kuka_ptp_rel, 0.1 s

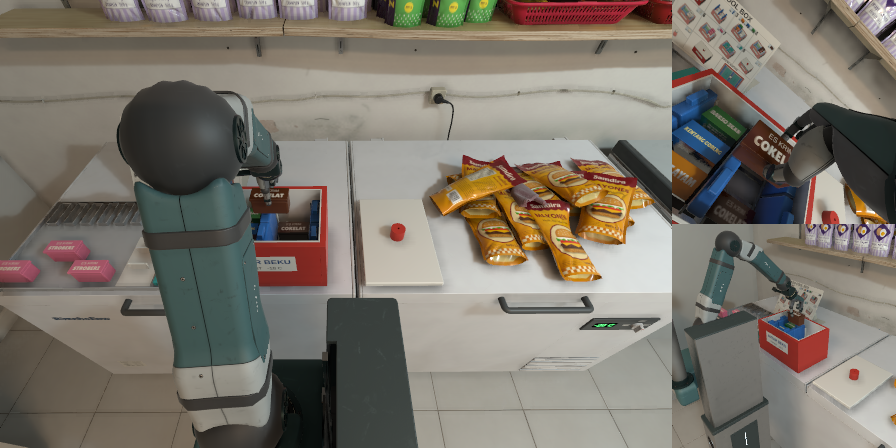R joints 86 19 114 10 5, 116 -540 282, 5 1 -100, 0 -100 -1, 27, tips 16 18 124, 16 75 126, 6 45 62. Torso joints 755. Base. Head -90 48. Camera -62 94 865, 0 -67 -74, -100 0 0

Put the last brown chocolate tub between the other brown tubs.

PTP_REL {A1 -0.08, A2 0.01, A3 0.00, A4 0.00, A5 0.04}
GRIP(11.7)
SET_base({forward -3.4, left 0.0, turn_left -0.01})
